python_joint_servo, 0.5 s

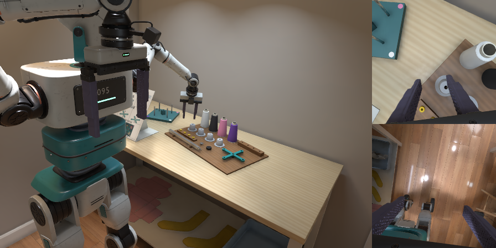R joints 151 28 -122 87 -39 97 -133, 410 -162 458, 0 0 -100, 0 -100 0, 128. L joints 59 128 -105 87 -85 51 -95, -15 762 91, -18 23 -96, 82 57 -2, 54. Torso joints 399. Base. Camera 849 -547 701, -51 76 -39, 81 58 6
right.servo_j([2.628, 0.482, -2.131, 1.517, -0.689, 1.692, -2.321])
right.gripper.move(0.128)
left.servo_j([1.022, 2.231, -1.831, 1.514, -1.485, 0.893, -1.653])
left.gripper.move(0.054)
torso.move(0.399)
base.move(0.000, 0.000, 0.000)

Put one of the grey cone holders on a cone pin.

left.servo_j([1.063, 2.181, -1.873, 1.502, -1.478, 0.823, -1.777])
